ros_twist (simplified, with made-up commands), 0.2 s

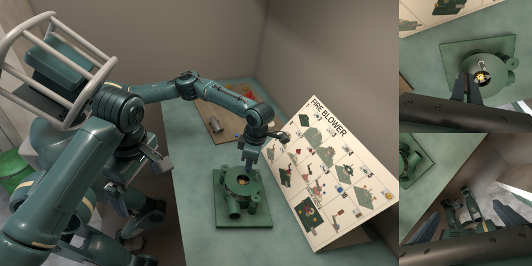R 277 -221 303, -1 0 -100, -35 -94 0, 110. L 558 10 126, 0 -1 -100, -30 -95 1, 7. Base. Camera 416 -517 733, -3 75 -67, 100 5 1

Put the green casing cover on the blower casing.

right_twist: {linear: {x: 0.000, y: 0.000, z: 0.000}, angular: {x: 0.00, y: 0.00, z: 0.00}}
right_gripper: {position: 0.110}
left_twist: {linear: {x: -0.011, y: 0.000, z: -0.015}, angular: {x: -0.03, y: 0.02, z: 0.04}}
left_gripper: {position: 0.000}
cmd_vel: {linear: {x: 0.000, y: 0.000}, angular: {z: 0.00}}
